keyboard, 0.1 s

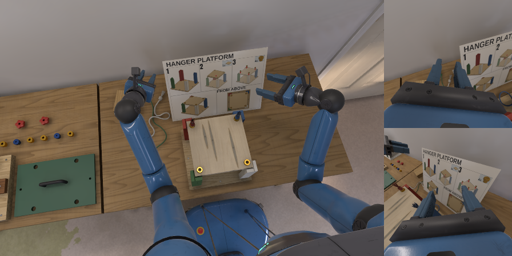R 258 795 446, -71 47 53, 60 0 80, 64. L -170 810 490, 14 51 85, 95 18 -27, 32. Base. Camera 1940, -1 94 33, 100 1 0

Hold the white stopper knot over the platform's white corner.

L> a22 f11 w13 k2 q1
